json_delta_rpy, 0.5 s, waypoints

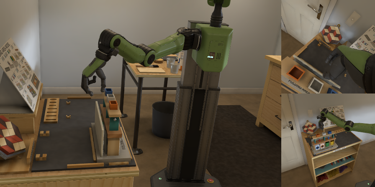R 558 -603 260, -5 25 -97, 23 -94 -25, 32, tips 15 23 124, 23 70 125, 6 70 125, -10 40 67. Base. Camera 1767 -502 701, -94 6 -34, 4 100 8

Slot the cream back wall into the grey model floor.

{"arm": {"position": {"x": -0.6, "y": -0.7, "z": 57.7}, "thumb": {"thumb_x": -0.3, "thumb_y": -0.6, "thumb_z": -0.3}, "index": {"index_x": 0.6, "index_y": -0.2, "index_z": -0.3}, "middle": {"middle_x": 0.2, "middle_y": -0.2, "middle_z": -0.5}, "ring": {"ring_x": 0.0, "ring_y": 0.0, "ring_z": 0.1}}}
